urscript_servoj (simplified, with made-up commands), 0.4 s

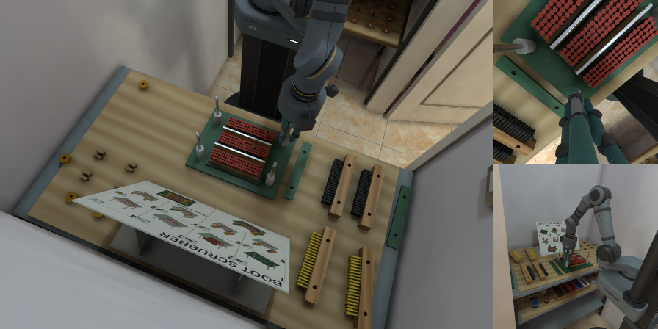R joints -55 42 19 127 -13 38 7, 433 188 86, 2 -3 -100, -1 -100 3, 20. Torso joints 757. Base. Camera 887 205 838, -40 -11 -91, -37 93 5
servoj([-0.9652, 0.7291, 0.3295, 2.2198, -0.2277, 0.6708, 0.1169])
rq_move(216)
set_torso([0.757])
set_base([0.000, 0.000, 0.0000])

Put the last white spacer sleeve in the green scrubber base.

servoj([-0.9791, 0.7461, 0.4112, 2.2477, -0.2085, 0.5427, 0.1649])
rq_move(255)
set_base([0.000, 0.000, -0.0002])
